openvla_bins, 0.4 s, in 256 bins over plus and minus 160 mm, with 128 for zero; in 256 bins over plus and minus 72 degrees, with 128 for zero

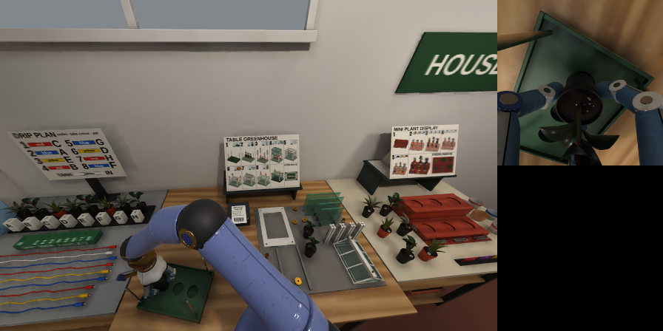R -338 449 642, 0 81 58, 19 -57 80, 40, tips 0 -30 147, 25 14 147, -22 12 147. Base. Camera 804, 0 -81 -58

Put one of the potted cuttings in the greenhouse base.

128 131 131 128 128 128 45 128 120 131 137 134 132 120 134 133 128 128 128
